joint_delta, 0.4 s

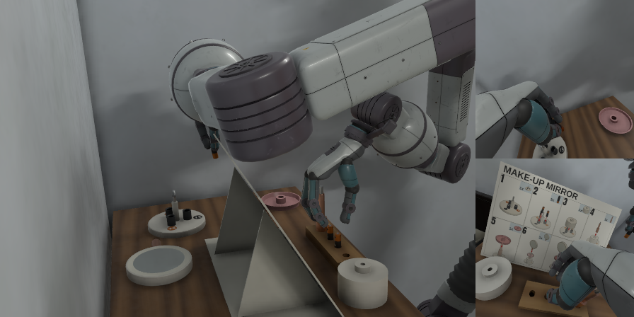R joints 12 19 -48 143 -9 -93 45, 337 48 98, -8 19 -98, 99 14 -5, 26, tips 21 35 153, 34 82 155, 9 81 155. L joints 89 32 -82 107 72 -48 15, 623 -124 224, -9 -17 -98, -47 88 -11, 2, tips 21 -46 153, 34 -67 154, 9 -70 155. Torso joints 510. Base. Camera 386 1074 551, 14 -95 -29, -99 -13 -6

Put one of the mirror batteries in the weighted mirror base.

R525478421487366431463499t500500500i500500500m500500500 L497422483327668447145498t501491497i499504498m500507497 B500500500
